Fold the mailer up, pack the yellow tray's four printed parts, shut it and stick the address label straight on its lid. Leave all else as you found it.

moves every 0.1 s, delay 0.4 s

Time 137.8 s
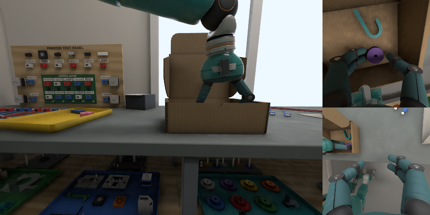C508 R590471305482592534598518503053t500464646i512535647m488534646e636443223 L537511324515599508596488477046t500532645i512469646m488468646e457441306 E502508

L500464500e500482494
L500461500e500481493
L500464500e501483493
L501477500
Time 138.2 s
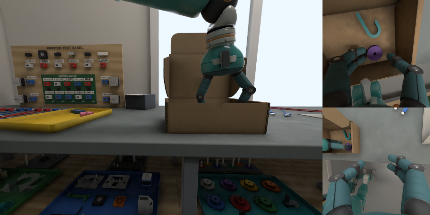C508 R590471305482592534598518503053t500464646i512535647m488534646e636443223 L537506324515599508596488477048t500533645i512469646m488468646e456440305 E502508

L500492500
hold
hold
L484499497t500505500i500495500m500496500
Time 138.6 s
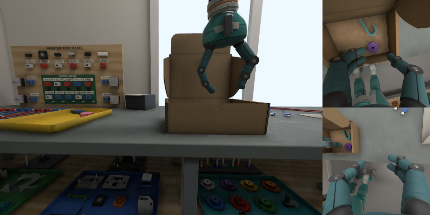C508 R590471305482592534598518503053t500464646i512535647m488534646e636443223 L537490324515599508596487477048t500533645i512469646m488468646e456432302 E502508

L466497494i500494500m500495500
L451494492
L443494490
L437495491e438493491
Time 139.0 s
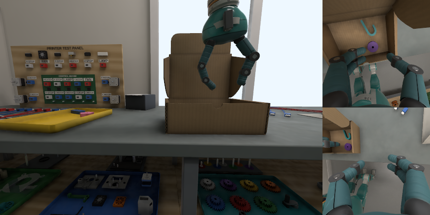C508 R591471305482592534598518503053t500464646i512535647m488534646e636443223 L537490324515599508596488477048t500533645i512469646m488468646e456431302 E502508

L435496495e438497487
L434495498499500501500e439501483
L434496502499499502500e442503479
L436495508499495503500e451504478
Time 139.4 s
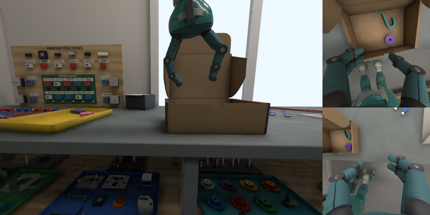C508 R590471305481592534598519503053t500464646i512535647m488534646e636443223 L515487320515598509596487477057t500538645i512463646m488463646e436428302 E502508

L438493515499492504500e458505478
L439493521498491504500e467505480
L442496528498490505500e475505484
L453502540499489505500
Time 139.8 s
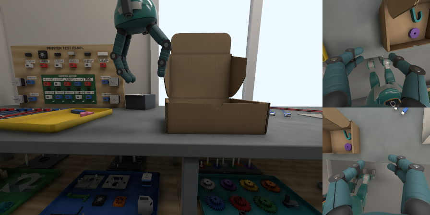C508 R590471305481592534598519503053t500464646i512535647m488534646e636443223 L486485320514599509597488478058t500538645i512463646m488463646e409428294 E502508

L463508550499490505500
L469513554499491505500
L469515551500491504500
L466518537501494503500
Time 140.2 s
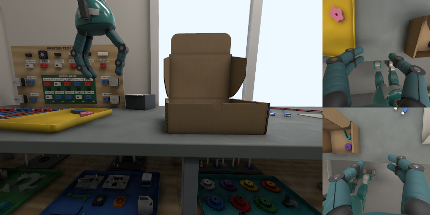C508 R590471305481592535598519503053t500464646i512535647m488534646e636443223 L460483330507599508600493493058t500538645i512463646m488463646e394430285 E502508

L465520522e494509500
L468519512e490507496
L474516507e490506495
L485509504
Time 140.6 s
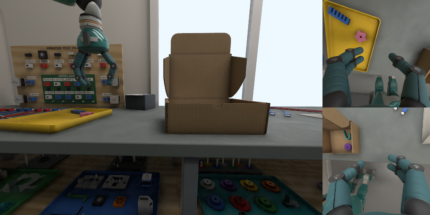C508 R590471305482592534598518503053t500464646i512535647m488534646e636443223 L445489351500600506600499507058t500538645i512463646m488463646e397435290 E502508

hold
hold
L501500500500499500500
hold
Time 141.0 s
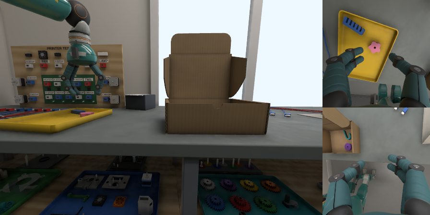C508 R590471305482592534598518503053t500464646i512535647m488534646e636443223 L432497356500600507600500507058t500538645i512463646m488463646e393439289 E502508

hold
L500514500
L500528500
L500533500
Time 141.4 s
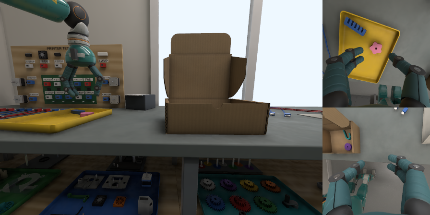C508 R590471305482592534598518503053t500464646i512535647m488534646e636443223 L432497356500600507600500508058t500538645i512463646m488463646e393439289 E502508

L500530500
L500524500
L500517500
L500509500
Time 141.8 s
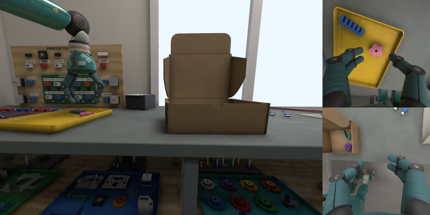C508 R590471305482592534598518503053t500464646i512535647m488534646e636443223 L432504356499600507600500508058t500538645i512463646m488463646e392441289 E502508

hold
hold
Lt500496500i500504500m500504500
Lt500488500i500512500m500512500
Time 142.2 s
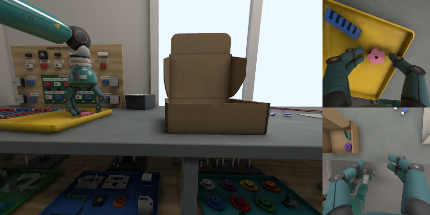C508 R590471305482592534598518503053t500464646i512535647m488534646e636443223 L432514356499600507600500508058t500538645i512463646m488463646e392445290 E502508

hold
Lt500489500i500512500m500512500
Lt500489500i500511500m500512500
Lt500499500i500499500m500501500
Lt500497499i500500499m500504499
Lt500493497i500503498m500507497
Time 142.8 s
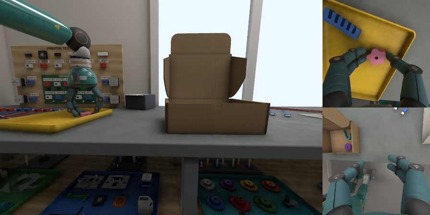C508 R590471305482592534598518503053t500464646i512535647m488534646e636443223 L432514356499600507600500508041t500529645i512471646m488471646e392446290 E502508

L500500500t500491497
L500493500
L500484500t500491497i500507499m500508498
L500470500m500509498
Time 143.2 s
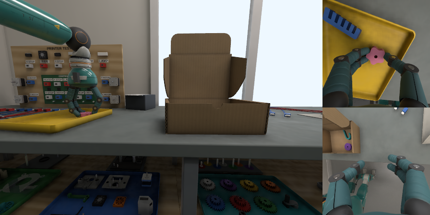C508 R590471305482592534598518503053t500464646i512535647m488534646e636443223 L432514356499600507600500508033t500525645i512476646m488474647e392446290 E502508

L500462500t500490497e503483496
L500473500m500509498e503488498
hold
Lt500489497i500507498m500510498
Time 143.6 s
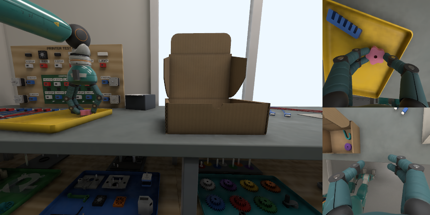C508 R590471305482592534598518503053t500464646i512535647m488534646e636443223 L432511356499600507600500508029t500523644i512478645m488476646e392444290 E502508

Li500508498
L502498500
L511487497m500511497
L522476492500501500500
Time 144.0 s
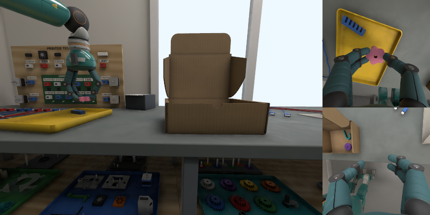C508 R591471305482592534598518503053t500464646i512535647m488534646e636443223 L431500356499600507600500508029t500523644i512478646m488476646e392440289 E502508

L532471480500503501500
L538471467499504503500
L539476456499506504500
L539484450499508504500e506482495
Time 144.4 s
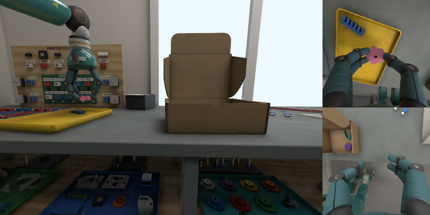C508 R590471305482592534598518503053t500464646i512535647m488534646e636443223 L433498356500600507600500508028t500523645i512478646m488476646e393439289 E502508

L542490450499509505500e514482500
L547494455499509505500e525484508
L555500466499510505500e538487516
L561505476498510505500e551490521
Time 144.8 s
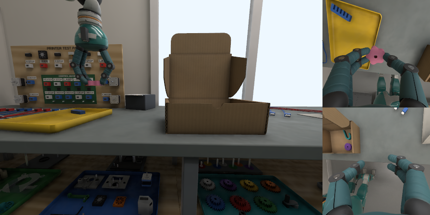C508 R590471305482592534598518503053t500464646i512535647m488534646e636443223 L449486343496600507600503502028t500523645i512479646m488476646e396433289 E502508

L565508482498508504500e560493521
L566507487499506503500
L564505493
L561504498500501500500
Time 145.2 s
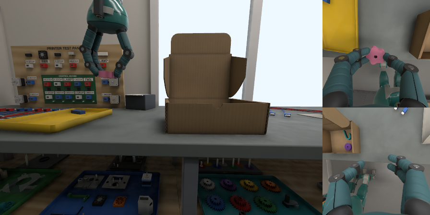C508 R590471305482592534598518503053t500464646i512535647m488534646e636443224 L469483324490599508599511488028t500523645i512479646m488476646e407426292 E502508

L553505503
L544507506
L532510511e531508500
L520511513e522507500
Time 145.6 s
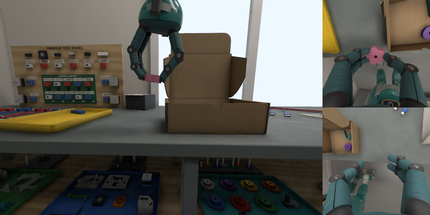C508 R590471305482592534598518503053t500464646i512535647m488534646e636443224 L498486319485599507596516479028t500523645i512479646m488476646e434424299 E502508

L509507509
L503502503
hold
hold
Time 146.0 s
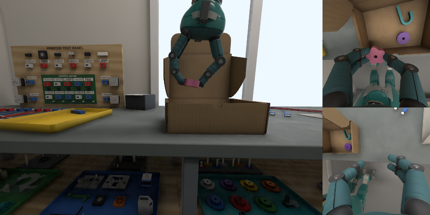C508 R590471305482592534598518503053t500464646i512535647m488534646e636443224 L517489321485599507596516479028t500523645i512479646m488476646e454428301 E502508

hold
L500516500
L501531500
L501538500
L500536500
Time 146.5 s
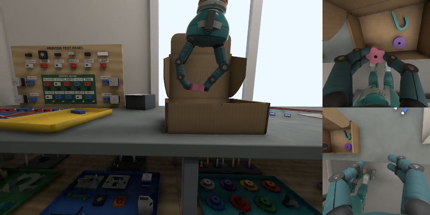C508 R590471305482592534598518503053t500464646i512535647m488534646e636443223 L520491324485599507596516479028t500523645i512479646m488476646e457429301 E502508

L500530500
L500521500
L500511500
hold
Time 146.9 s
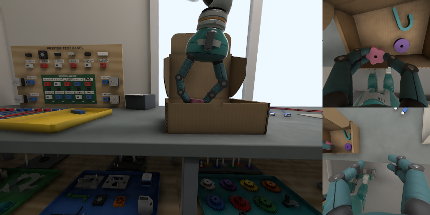C508 R590471305482592534598518503053t500464646i512535647m488534646e636443223 L520502324485599507596516479028t500523645i512479646m488476646e457434303 E502508

hold
L500500500
Lt500491497i500506498m500508498
Lt500497499i500502499m500503499
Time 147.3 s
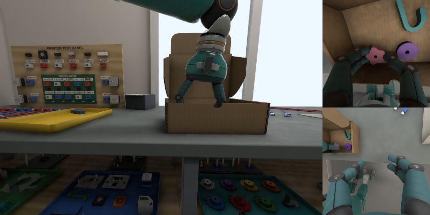C508 R591471305482592534598518503053t500464646i512535647m488534646e636443223 L520511324485599507596516479028t500523645i512479646m488476646e457439305 E502508

Lt500501500i500499500m500499500
Lt500502500i500498500m500498500
Lt500503500i500497500m500497500
Lt500504500i500496500m500496500
Lt500505500i500493500m500495500
Lm500497500
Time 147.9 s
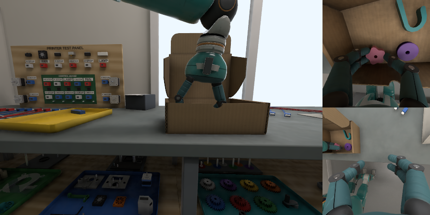C508 R590471305482592534598518503053t500464646i512535647m488534646e636443223 L520511324485599507596516479031t500524645i512478646m488475647e457439305 E502508

hold
hold
L500498500i500500501
L500491500
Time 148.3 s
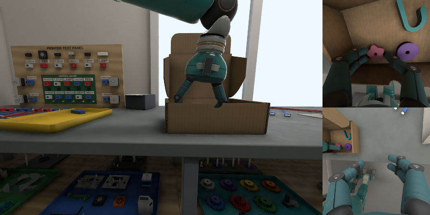C508 R590471305482592534598518503053t500464646i512535647m488534646e636443223 L520511324485599507596516479040t500529645i512472646m488471647e457439305 E502508

L500481500
L500472500
L500465500
L500462500e500480492
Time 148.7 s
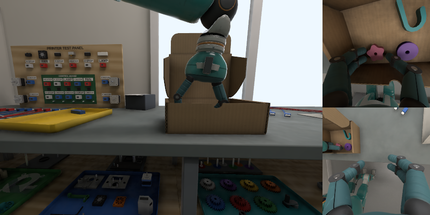C508 R590471305482592534598518503053t500464646i512535647m488534646e636443223 L520511324485599507596516479043t500530645i512470646m488470647e457439305 E502508

L500463500
L500477500
L500493500
hold
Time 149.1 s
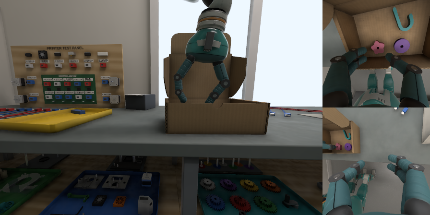C508 R590471305482592534598518503053t500464646i512535647m488534646e636443223 L520498324486599507596516479043t500530645i512470647m488470647e456434303 E502508

hold
L487495492t500498501i500504500m500503500
L471491485t500496501i500506500m500505500
L453491487
L441495494500499500500t500498500i500502500m500501500e442491496
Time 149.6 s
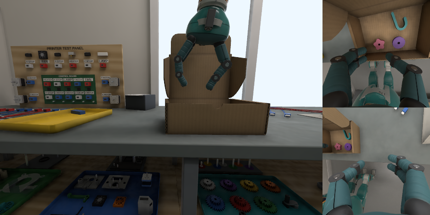C508 R590471305482592534598518503053t500464646i512535647m488534646e636443223 L520490324486599507596516479043t500530645i512470647m488470647e457429301 E502508

L435496500500495500500t500493498i500505499m500505499e438494492
L434496504501490500500t500498500i500501500m500502500e439498488
L439495508503483500500t500499500e447499485
L445495511504477500500e455499483
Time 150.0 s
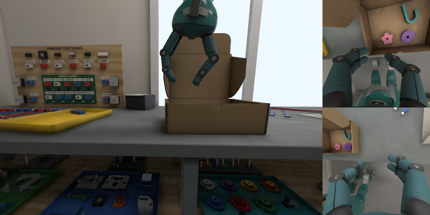C508 R591471305481592534598519503053t500464646i512535647m488534646e636443223 L509487319486599508596516479036t500527646i512475647m488474647e444425301 E502508

L449494513505474499500i500499500e461499482
L450495515505473499500
L451496518505473500500
L454498523505473500500
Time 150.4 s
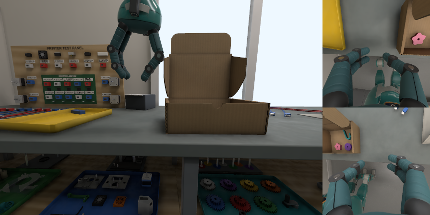C508 R591471305481592534598519503053t500464646i512535647m488534646e636443223 L481485320486599508599515494030t500524645i512477647m488477646e418424295 E502508

L462501535505473499500
L468505547505473499500e500506504
L472507554505473499500e509506510
L472508556506474499500e513508514
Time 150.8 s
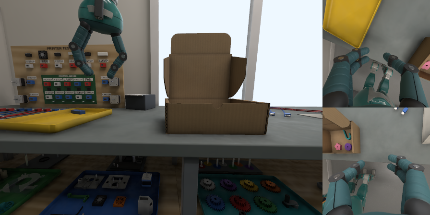C508 R590471305481592535598519503053t500464646i512535647m488534646e636443223 L458483327484598509593512534031t500525645i512476647m488476646e402425288 E502508

L471509555506474499500
L469510551505476500500
L466516538504484500500
L464520524503493500500
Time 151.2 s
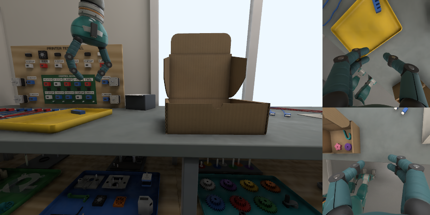C508 R590471305482592534598518503053t500464646i512535647m488534646e636443223 L443484345482598509572507569031t500525645i512476647m488476646e400428288 E502508

L466519513502498500500
L473516508
L485509504
L496503501
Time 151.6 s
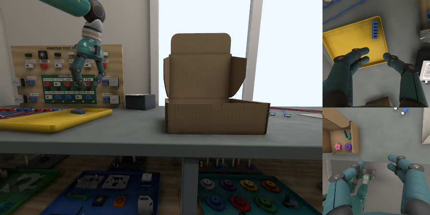C508 R590471305482592534598518503053t500464646i512535647m488534646e636443223 L429490365480598509545501589031t500525645i512476647m488476646e405433295 E502508

L500500500500500500500
hold
hold
hold
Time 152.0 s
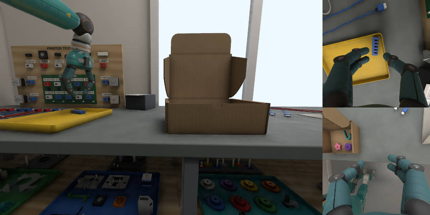C508 R590471305482592534598518503053t500464646i512535647m488534646e636443223 L417496369480597510543500590031t500525645i512476647m488476646e402438294 E502508

hold
L501500500
hold
L501500499
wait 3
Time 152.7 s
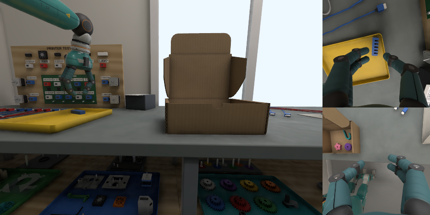C508 R590471305482592534598518503053t500464646i512535647m488534646e636443223 L417496369480597510543500590031t500525645i512476647m488476646e401438294 E502508

L499514499500500499500
L498528497499500498500
L498533497
L499530498e497509501
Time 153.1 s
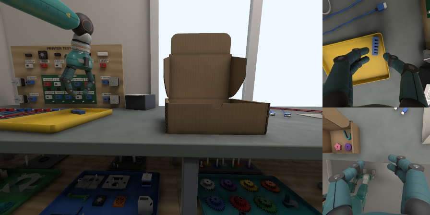C508 R590471305482592534598518503053t500464646i512535647m488534646e636443223 L417496369480597510543500590031t500525645i512476647m488476646e401438294 E502508

L500524499e499506501
L500517499
L500509500
hold
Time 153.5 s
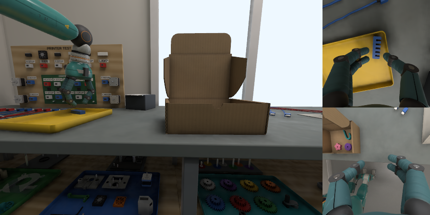C508 R590471305482592534598518503053t500464646i512535647m488534646e636443223 L417507368482598509543500590031t500525645i512476647m488476646e400442295 E502508

hold
Lt500501500
Lm500499500
L499501500
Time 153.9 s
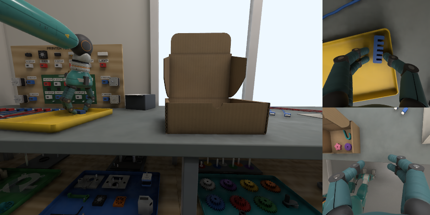C508 R591471305482592534598518503053t500464646i512535647m488534646e636443223 L417513368482598509543500590031t500525645i512476647m488476646e399444295 E502508

hold
L499501500
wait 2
Lt500495500i500505500m500504501
hold
Li500505500
Lt500495500i500505500m500505500
Lt500495500i500505500m500506500
Lt500495500i500505500
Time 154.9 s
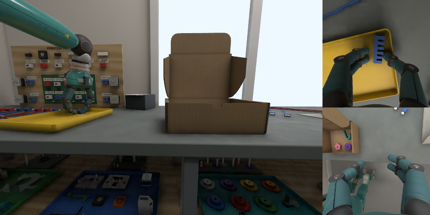C508 R590471305482592534598518503053t500464646i512535647m488534646e636443224 L417513368482598509543500590028t500523645i512478647m488478646e399444295 E502508

Lt500499500i500501500m500501500
Lt500495498i500504498m500504498
Lt500490496i500508497m500508497
Lt500487494i500510496m500511496
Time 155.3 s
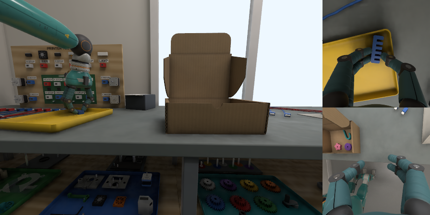C508 R590471305482592534598518503053t500464646i512535647m488534646e636443224 L416513368481598509543500590019t500518646i512483647m488481647e399444295 E502508

L500497500m500510497
L500490500i500510496
L500477501m500510497
L501464501
L501466500
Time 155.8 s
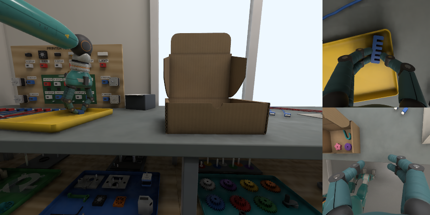C508 R590471305482592534598518503053t500464646i512535647m488534646e636443223 L416513368481598509543500590017t500517645i512484646m488482646e399444295 E502508

L500483500
hold
hold
hold
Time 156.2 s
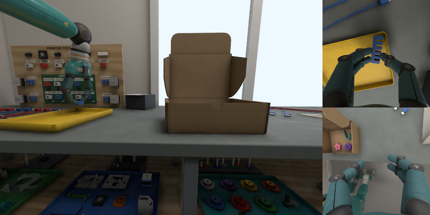C508 R591471305482592534598518503053t500464646i512535647m488534646e636443223 L417502368482598509543500590016t500517645i512484646m488482646e399440294 E502508

L511487496
L523475491500501500500
L534470480500506501500
L538473467500511502500e497479488
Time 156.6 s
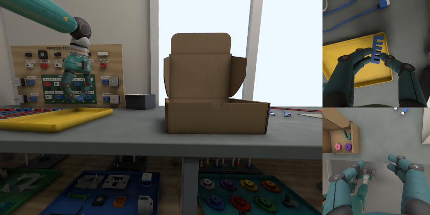C508 R590471305482592534598518503053t500464646i512535647m488534646e636443223 L416500368482598509543500590016t500517645i512484646m488482646e400439294 E502508

L538480454501517503500e490479483
L537487446501521504500e487484482
L537490443500523504500e490487484
L537492444500523504500e496488489
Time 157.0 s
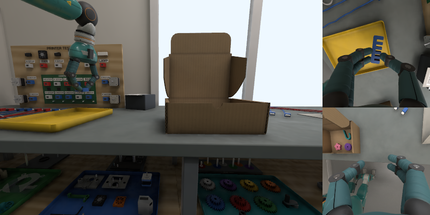C508 R590471305482592534598518503053t500464646i512535647m488534646e636443223 L428490362481598510549500587016t500517645i512484646m488482646e401435293 E502508

L542494450500524504500e506487496
L549497459500525504500
L556503470500526504500
L560506479500527504500
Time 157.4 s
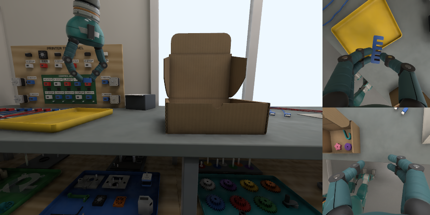C508 R591471305482592534598518503053t500464646i512535647m488534646e636443223 L444484339480596518573503568016t500517645i512484646m488482646e396427285 E502508

L562507483500527504500e547491519
L563506486501525504500e551491516
L564505493501518503500e556495515
L565505501500510501500e560501514
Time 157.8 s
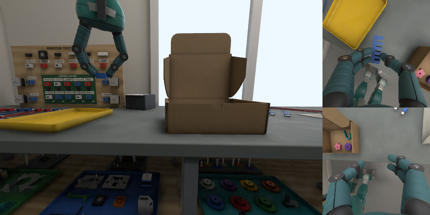C508 R590471305482592534598518503053t500464646i512535647m488534646e636443223 L466484324482594527593507536016t500517645i512484646m488482646e403422287 E502508

L563504508500504500500e560505510
L558505513e556509507
L545507522e544513506
L530509531e530515505
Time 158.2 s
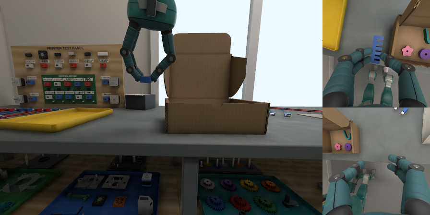C508 R590471305482592534598518503053t500464646i512535647m488534646e636443224 L494486319486593533599513505016t500517645i512484646m488482646e426419295 E502508

L516509532
L508507527
L504503515
L501501505
